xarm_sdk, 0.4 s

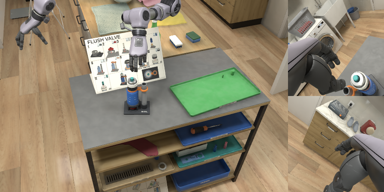R 704 -141 1159, 0 0 -100, 87 -50 0, 96, tips 15 -12 123, 26 105 124, 5 106 125, -16 106 122, -40 102 103. L 479 330 1134, 1 0 -100, -81 -59 -1, 36, tips 15 -22 124, 23 -72 125, 5 -72 125, -11 -40 66, -27 -38 60. Base. Camera 1226 1050 1916, -55 -48 -68, -66 75 0
right.set_servo_cartesian([704.3, -140.9, 1158.8, -179.9, 0.1, 60.1])
right.set_gripper_position(850)
right.move_thumb(15.0, -12.1, 123.1)
right.move_index(25.9, 105.4, 124.4)
right.move_middle(5.0, 106.3, 125.3)
right.move_ring(-16.1, 106.2, 121.7)
right.move_little(-39.7, 102.0, 103.2)
left.set_servo_cartesian([478.6, 329.6, 1134.4, -179.6, -0.3, -53.9])
left.set_gripper_position(318)
left.move_thumb(15.0, -21.6, 124.2)
left.move_index(22.8, -72.4, 125.2)
left.move_middle(5.0, -72.5, 125.0)
left.move_ring(-11.3, -39.8, 65.6)
left.move_little(-27.1, -38.0, 59.7)
base.move(0.0, 0.0, 0.0)

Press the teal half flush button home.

right.set_servo_cartesian([704.1, -140.8, 1158.7, -179.9, 0.1, 60.1])
right.move_thumb(15.0, -12.0, 123.1)
right.move_ring(-16.1, 106.2, 121.8)
left.set_servo_cartesian([449.7, 333.4, 1173.8, -179.9, -0.2, -53.9])
left.set_gripper_position(596)
left.move_thumb(14.9, -4.6, 124.2)
left.move_index(24.4, -89.0, 125.2)
left.move_middle(5.0, -89.2, 125.1)
left.move_ring(-11.4, -39.8, 65.7)
left.move_little(-27.2, -38.0, 59.2)
base.move(-0.2, -0.1, 0.0)
